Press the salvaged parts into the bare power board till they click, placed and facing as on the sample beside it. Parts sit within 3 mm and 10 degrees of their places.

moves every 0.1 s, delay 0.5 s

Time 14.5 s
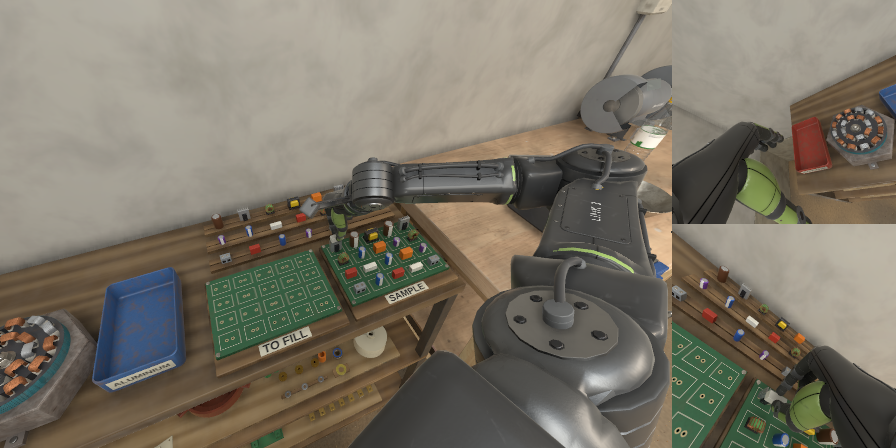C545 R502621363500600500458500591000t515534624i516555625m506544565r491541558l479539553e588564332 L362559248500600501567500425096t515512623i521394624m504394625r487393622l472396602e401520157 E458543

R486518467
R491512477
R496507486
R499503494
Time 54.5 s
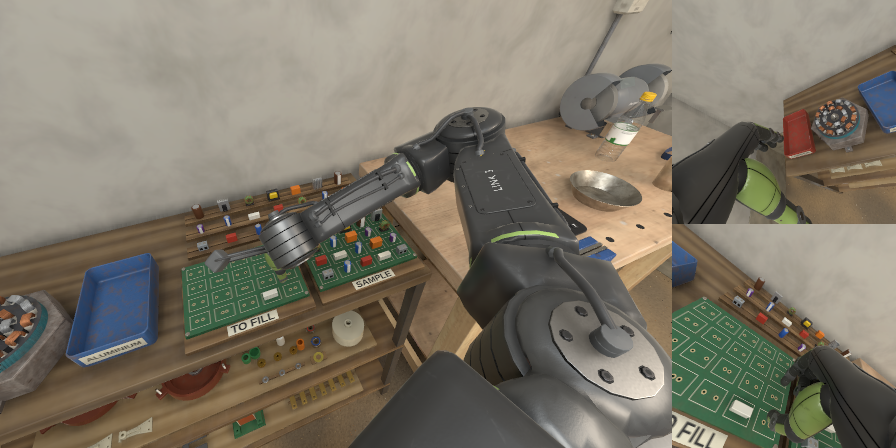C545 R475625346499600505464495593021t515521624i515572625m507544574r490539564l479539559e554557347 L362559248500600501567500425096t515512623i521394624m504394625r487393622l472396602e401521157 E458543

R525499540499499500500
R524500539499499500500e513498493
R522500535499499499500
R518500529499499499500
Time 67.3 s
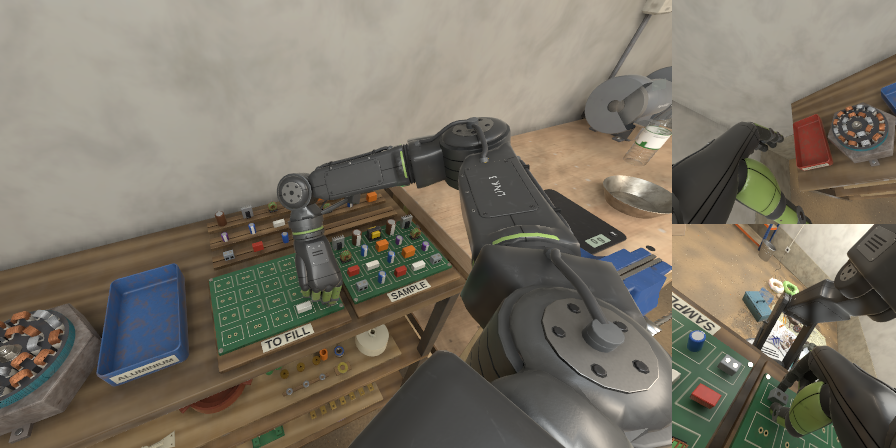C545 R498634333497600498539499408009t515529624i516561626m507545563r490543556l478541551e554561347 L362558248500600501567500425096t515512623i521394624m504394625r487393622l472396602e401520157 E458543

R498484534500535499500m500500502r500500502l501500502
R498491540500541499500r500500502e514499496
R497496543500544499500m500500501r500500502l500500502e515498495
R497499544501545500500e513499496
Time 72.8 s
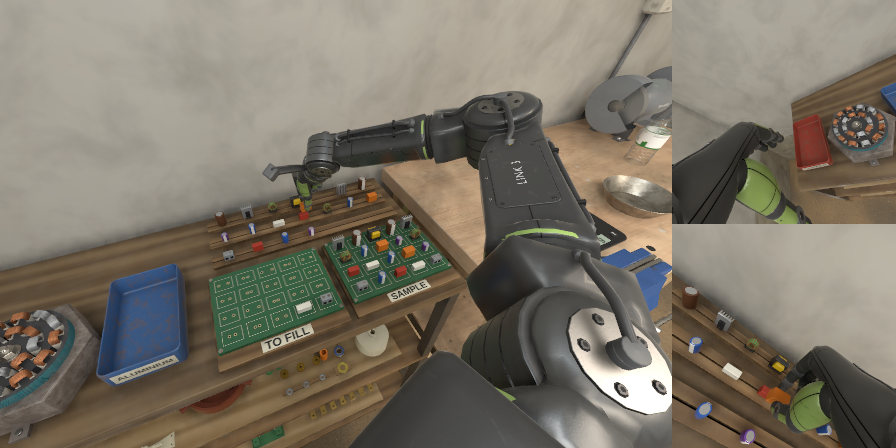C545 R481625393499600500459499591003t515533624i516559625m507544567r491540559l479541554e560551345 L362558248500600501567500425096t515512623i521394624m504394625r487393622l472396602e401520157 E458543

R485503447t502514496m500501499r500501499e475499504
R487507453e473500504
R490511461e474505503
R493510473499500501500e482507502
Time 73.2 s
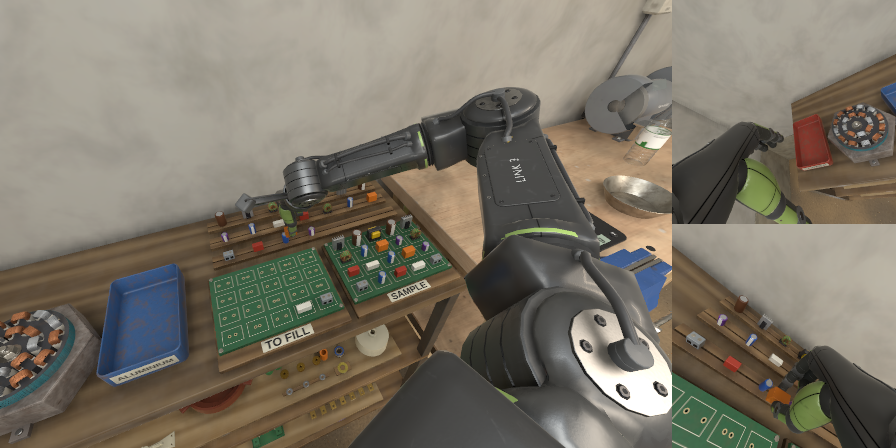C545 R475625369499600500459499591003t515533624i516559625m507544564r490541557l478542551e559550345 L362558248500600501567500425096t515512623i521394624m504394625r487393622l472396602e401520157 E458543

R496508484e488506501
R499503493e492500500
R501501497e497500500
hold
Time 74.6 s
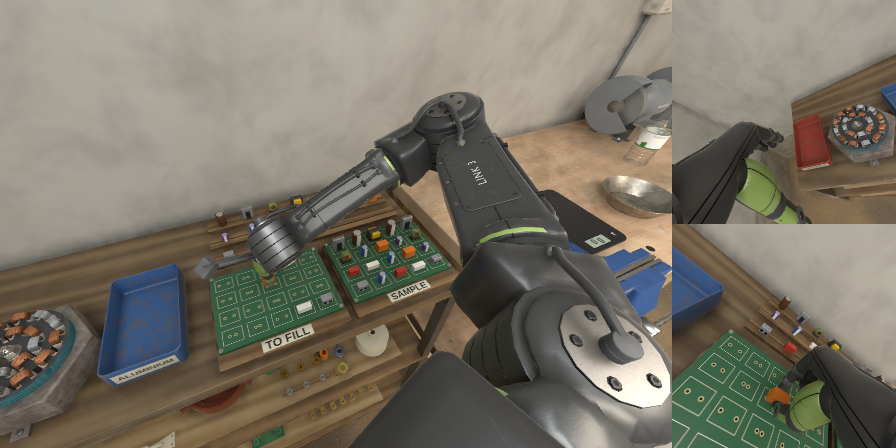C545 R468630342499600500459500591004t515533624i516559625m507545563r490542556l478542551e543553348 L362559248500600501567500425096t515512623i521394624m504394625r487393622l472396602e401520157 E458543

R502505501500503497500
R502505501
R502503500
R501504499
R501505499
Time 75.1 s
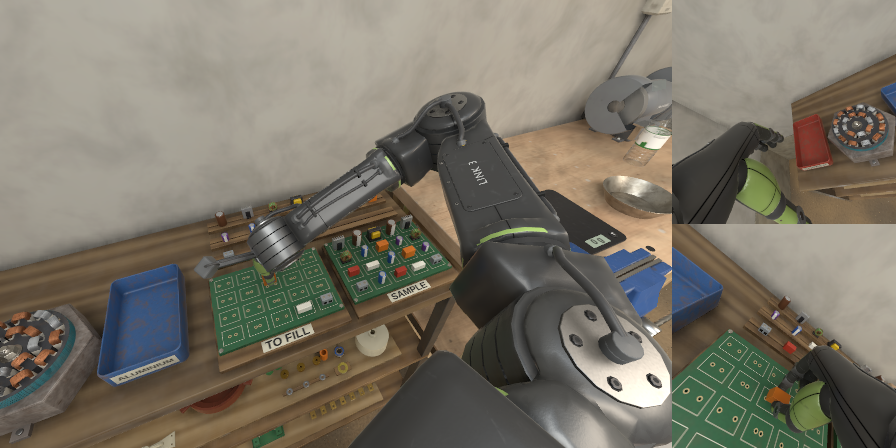C545 R468630342499600500459500591004t515533624i516559625m507545563r490542556l478542551e544553348 L362559248500600501567500425096t515512623i521394624m504394625r487393622l472396602e401520157 E458543

hold
hold
hold
R502503500t503523491i504478491m500500501r500501500l500500501
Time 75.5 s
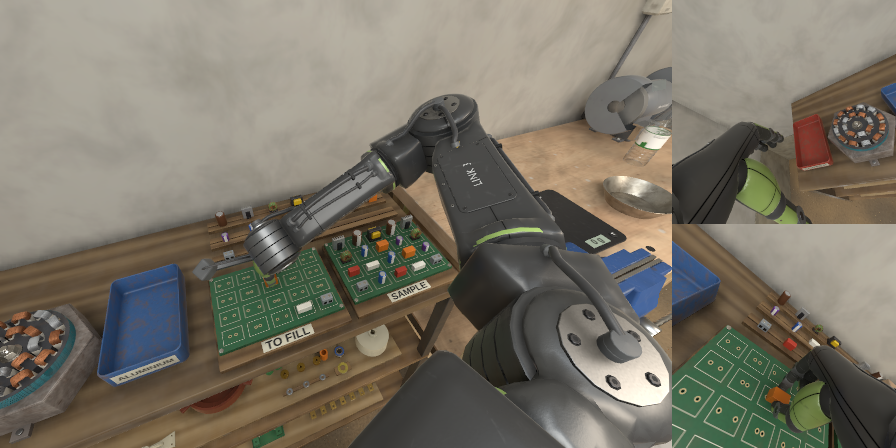C545 R468632343502600500462501592004t515533624i516559625m507545563r490542556l478542551e542553348 L362559248500600501567500425096t515512623i521394624m504394625r487393622l472396602e401520157 E458543

R502504500499500501500t505534484i507468484
R502506500t505535483i507467483
R502508500i506467482l501500500
R502511500m500500499
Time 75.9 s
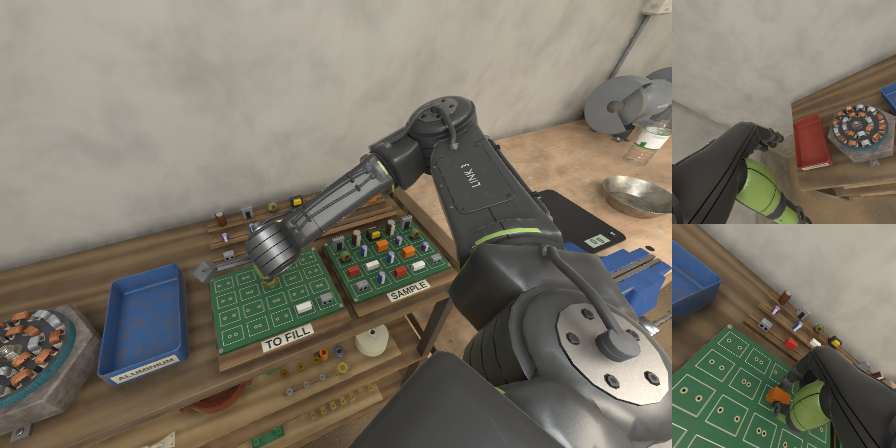C545 R468633343502600500462501592004t515533624i516559625m507545563r490542556l478542551e541554348 L362559248500600501567501425096t515512623i521394624m504394625r487393622l472396602e401520157 E458543

R502513500t505533484
R503514500
R503516500
R503515501
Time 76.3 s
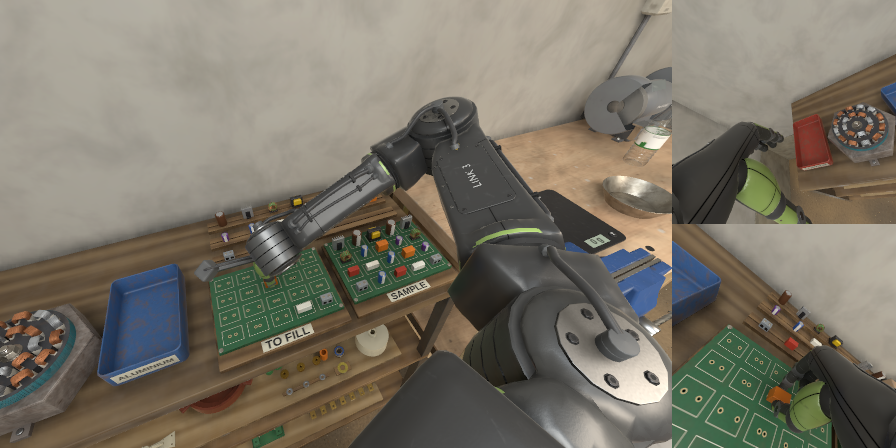C545 R468633343501600499462501592002t515535624i516559625m507545563r490543556l478542552e542554348 L362559248500600501567500425096t515512623i521394624m504394625r487393622l472396602e401520157 E458543

hold
R504509500
R504504500
R503503501
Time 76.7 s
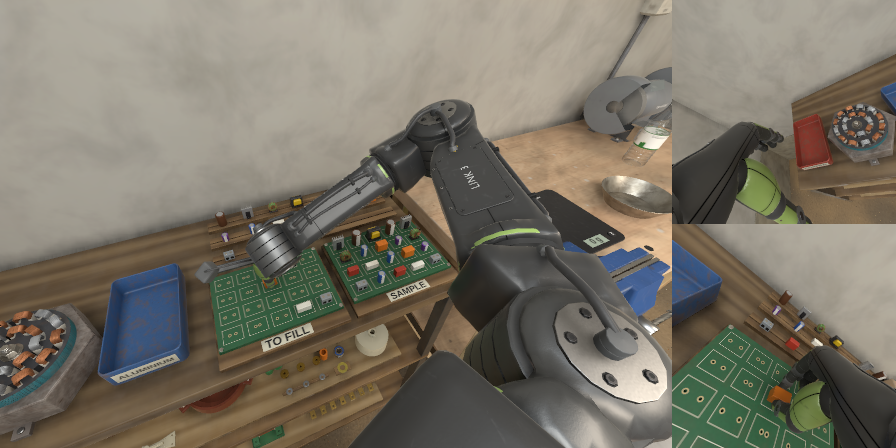C544 R467634344500600500462500592002t515535624i516559625m507545563r490543556l478542551e541556349 L362559248500600501567501425096t515512623i521394624m504394625r487393622l472396602e401520158 E458543

hold
hold
R505502500498500506500t505538480i507463478
R506501501497500511500t505540477i508460475e524504499
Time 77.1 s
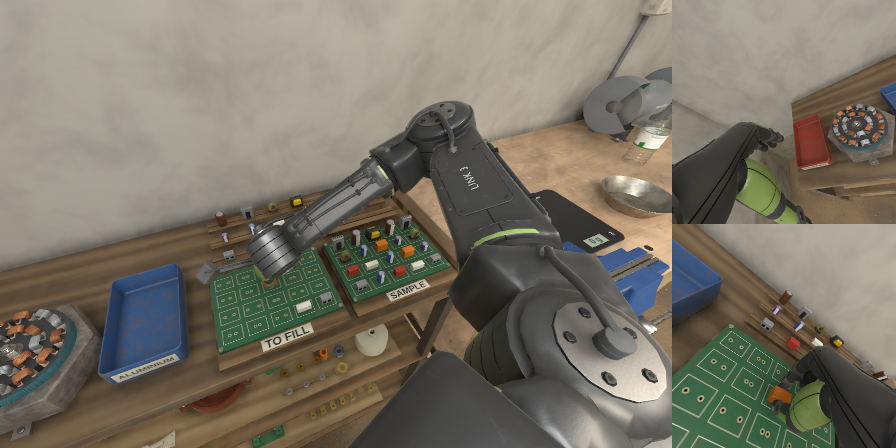C544 R467634344500600500462500592002t515535624i516559625m507545562r490543556l478542551e541556349 L362559248500600501567501425096t515512623i521394624m504394625r487393622l472396602e401520158 E458543

R505503501498500509500t506541477e517504499
R504506501i509459474e506502500
R504508501e500503500
R503511501i509459474e497506500
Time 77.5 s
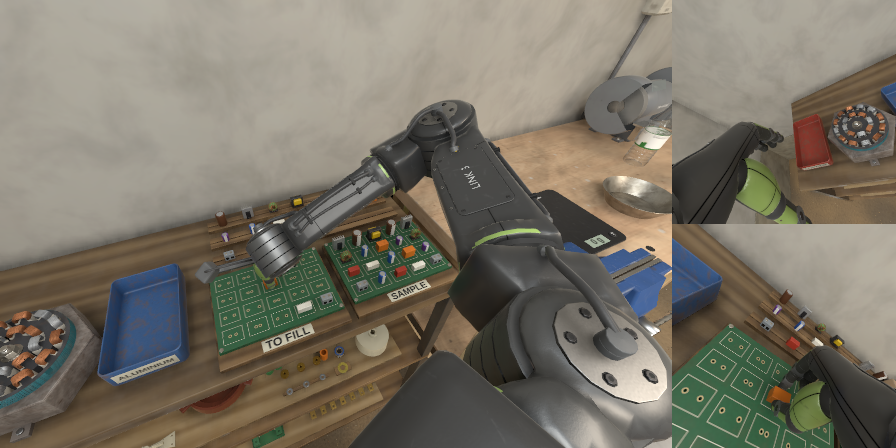C545 R468634343501600499462501592002t515535624i516559625m507545562r490543556l478542551e542555348 L362559248500600501567500425096t515512623i521394624m504394625r487393622l472396602e401520157 E458543

R503513501
R504515501
R503517501
R503519501
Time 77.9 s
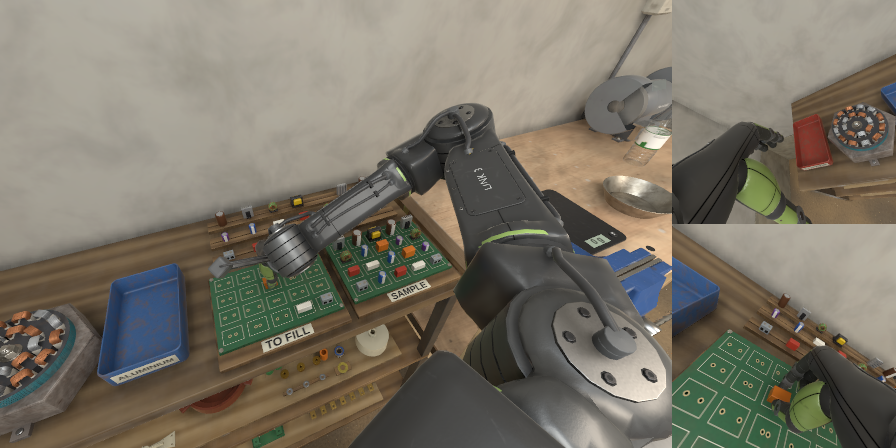C545 R468634343489599497462499592002t515535623i516559625m507545562r490543556l478542551e548556348 L362558248500600501567500425096t515512623i521394624m504394625r487393622l472396602e401520157 E458543

hold
R503517501
R503511502
R503504502
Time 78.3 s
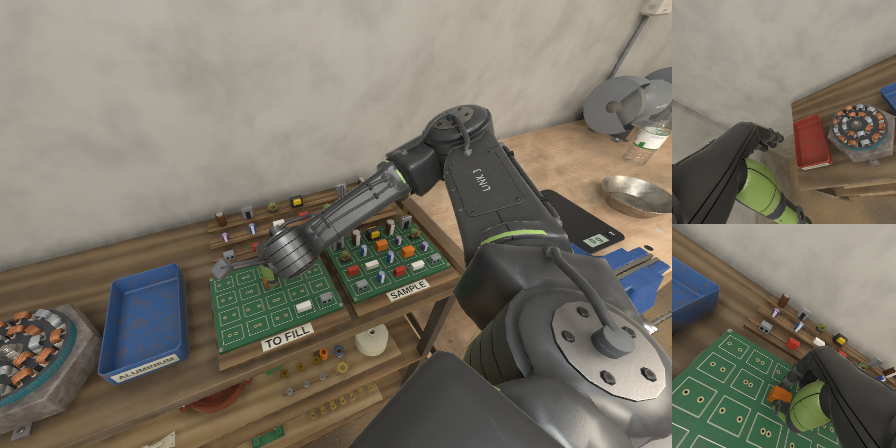C544 R468635344489599498462498592001t515535623i516559625m507545562r490543556l478542551e547557349 L362558248500600501567501425096t515512623i521394624m504394625r487393622l472396602e401520158 E458543

R502503501
hold
hold
hold
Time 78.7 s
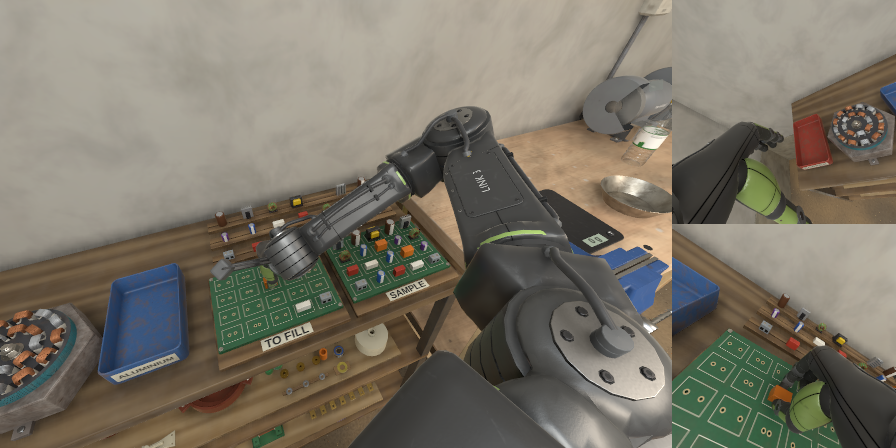C544 R467635344488599498462497592001t515536623i516560625m507545562r490543556l478542551e547558349 L362558248500600501567501425096t515512623i521394624m504394625r487393622l472396602e401520159 E458543

R502503501t504531485i506467483
R502503500t501511496i502488496
R502502500500500500500t500499500i500501500
Rt500497500i499503500
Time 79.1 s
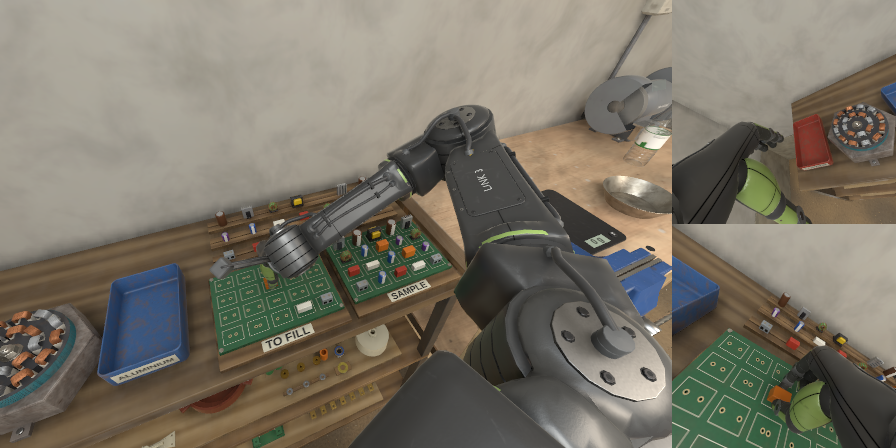C545 R468635343490599497462499592001t515536623i516559625m507545562r490543556l478542551e548557348 L362559248500600501567500425096t515512623i521394624m504394625r487393622l472396602e401520157 E458543

R502500500t500496500i499505500
R502498500t500489500i499511500m500499505r500499502l500498502
R502493499t500489501m500499504r500498506l500499503
R501490500t500493501i500505500m500499508r500499505l501498506
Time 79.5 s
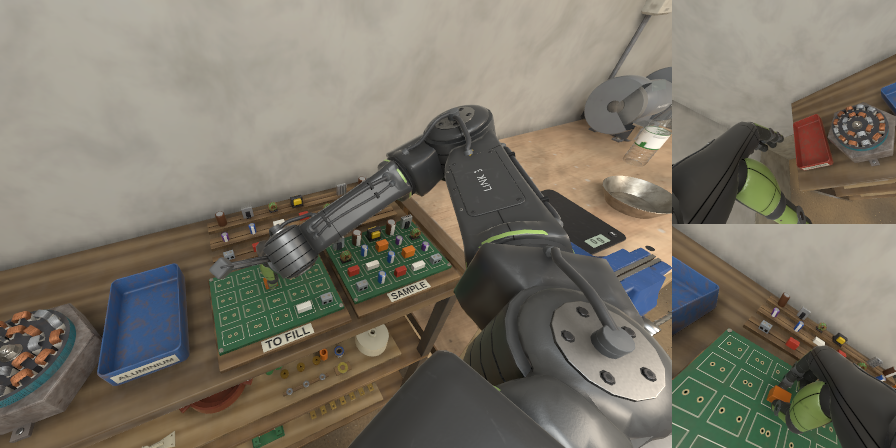C545 R468635343490599497462499592003t515535623i516560625m507545562r490543556l478542551e548557348 L362559248500600501567500425096t515512623i521394624m504394625r487393622l472396602e401520157 E458543

R500484505t500498500m499499507r500499503l500499504
R500480511500500499500t500501500i500499500m499500506r500500502l500500503e505486499
R499483522501500498500m500500502r500500502l500500502
R499489533501500498500m500500502r500500502
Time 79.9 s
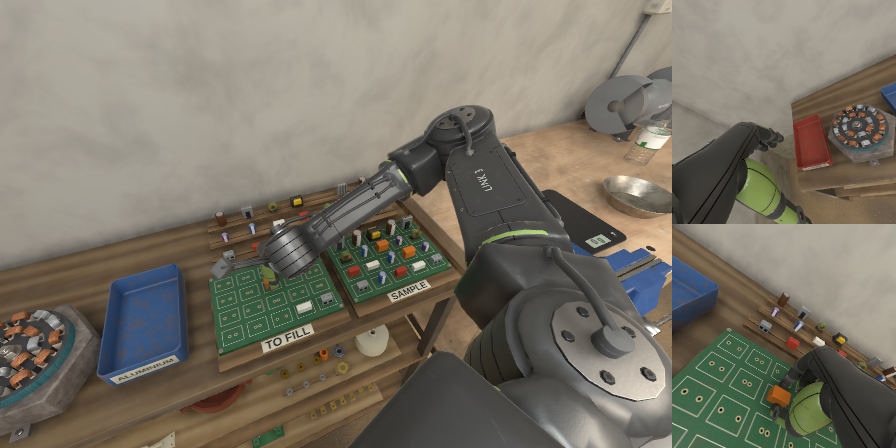C545 R469634343490599497462499592014t515527624i515568625m507544565r490542557l478541552e549557347 L362558248500600501567500425096t515512623i521394624m504394625r487393622l472396602e401520157 E458543

R498495543501499498500r500500502
R497498550501499497500r500500502l500500501
R497499553501499497500e493495500
R497499552501500497500r500499501
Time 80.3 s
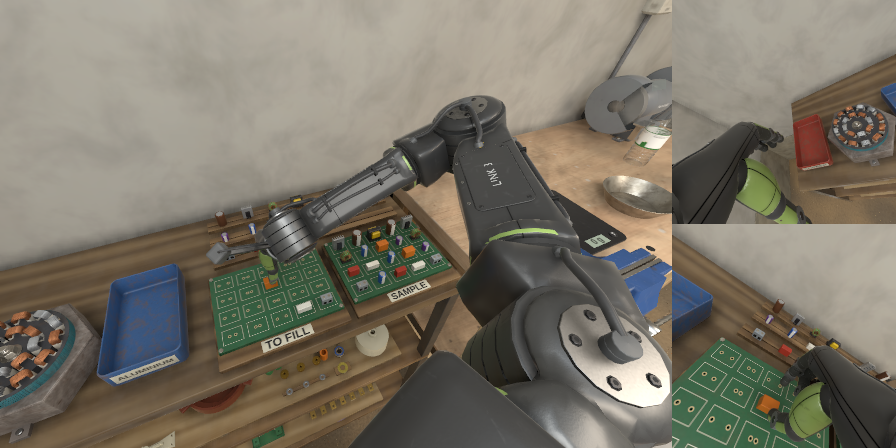C545 R468628346491600497462499592019t515523624i515571625m506543573r490541562l478540557e550553347 L362558248500600501567500425096t515512623i521394624m504394625r487393622l472396602e401520157 E458543

R497503550501500497500r500499501
R497507546501499497500
R498513537501499498500
R499516526501500499500
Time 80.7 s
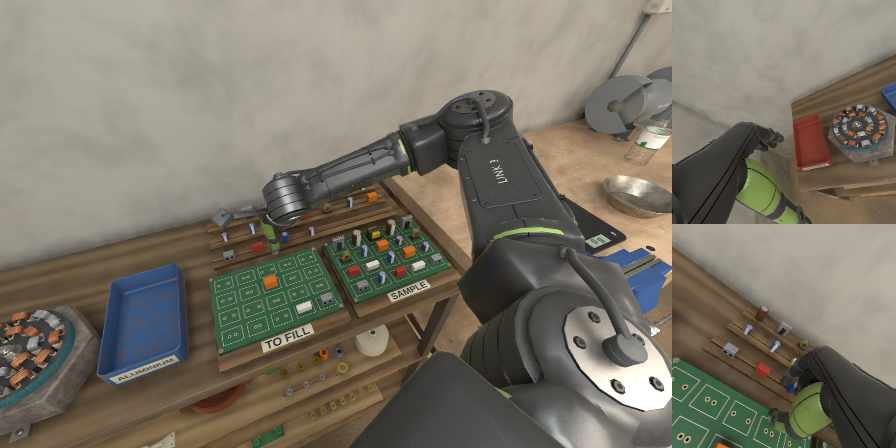C545 R466626365495600498461500592019t515523624i515571625m506543574r490541565l478540559e551551347 L362558248500600501567500425096t515512623i521394624m504394625r487393622l472396602e401520157 E458543

R500514514501500499500
R500508505
R501503501
hold
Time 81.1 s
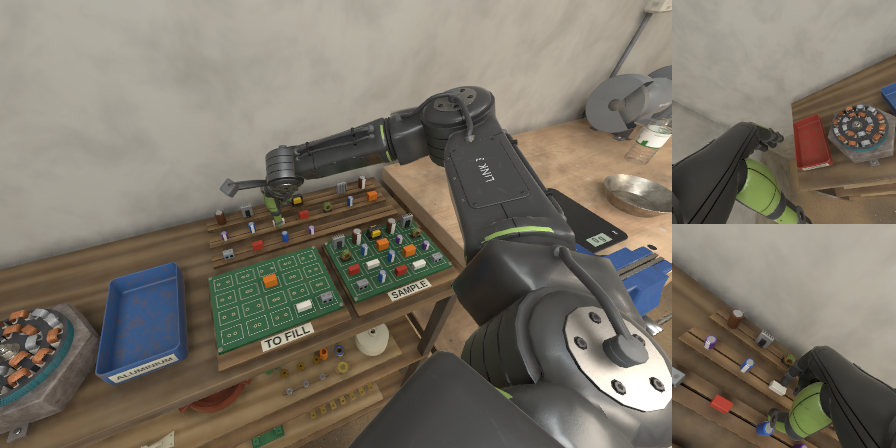C545 R465627386499600499460501591019t515523624i515571625m506543574r490540566l478540559e546551347 L362557248500600501567501425096t515512623i521394624m504394625r487393622l472396602e402520157 E458543

hold
hold
hold
hold
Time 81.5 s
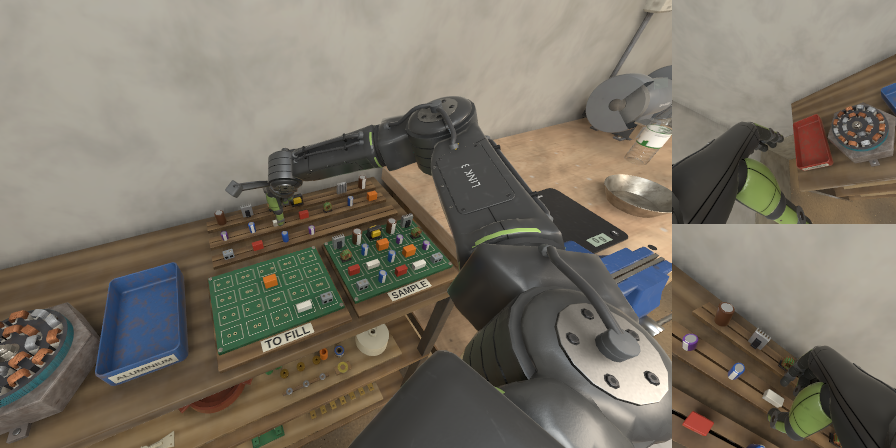C545 R464633392501600499459501591018t515523624i515571625m506543574r490540566l478540559e542554347 L362557247500600501567500425096t515512623i521394624m504394625r487393622l472396602e402520157 E458543

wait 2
R500502499t500504500i500495500
R500505500
R500506500t500504500i500495500
R501505500t500504500i500495500
R501503499i500495500
R501502499t500504500i500495500
Rt500504500i501495500
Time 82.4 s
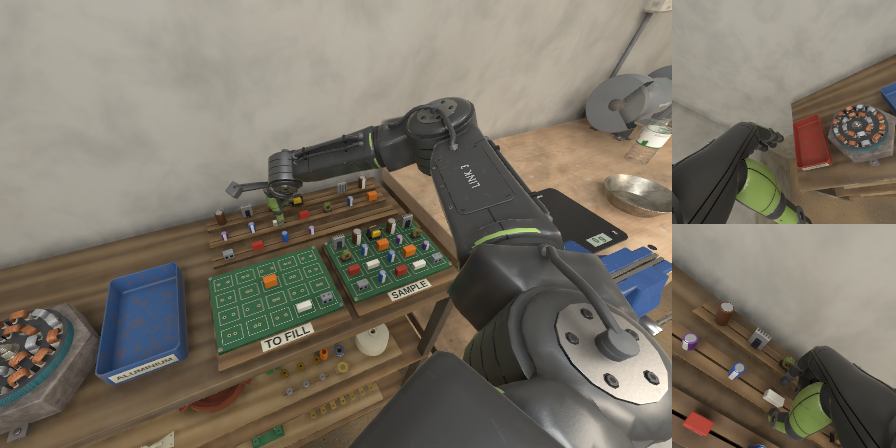C545 R464633392500600500460501591017t515524624i515570625m506543574r490540566l478540559e541555348 L362557248500600501567500425096t515512623i521394624m504394625r487393622l472396602e402520157 E458543

Ri501495500
Rt500504500i501495500
R501498500t500504500i500496500
R501495499t500504500i499500500
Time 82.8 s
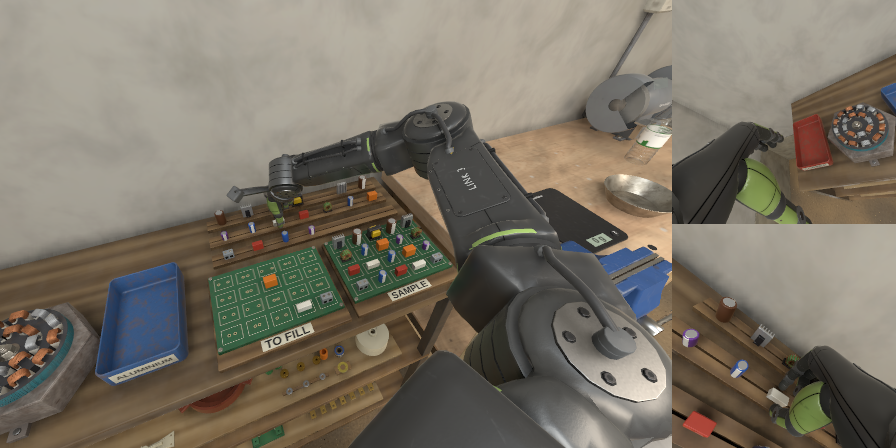C545 R464636392500600499460501591009t515529624i515564626m506543574r490540566l478540559e541556347 L362557248500600501567500425096t515512623i521394624m504394625r487393622l472396602e402520157 E458543

R501490498t500502499i501495498
R501481495t501507497i502489496m500500498r500500498l501500499
R500474490t501512495i503484494m500500497r500500497l501500497
R500473480t501514495m500500497
